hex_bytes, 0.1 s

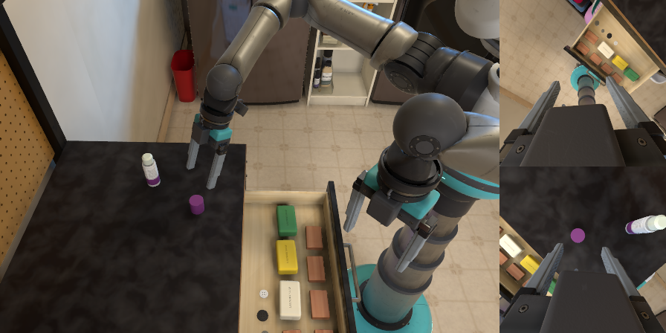R -108 682 592, -26 94 -21, -66 -2 75, 66. L 186 507 306, 0 100 0, -69 0 72, 80. Camera 949, 0 74 67, 100 0 0

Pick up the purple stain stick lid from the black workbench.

8107E885480D8427F72CD800800800800800800000
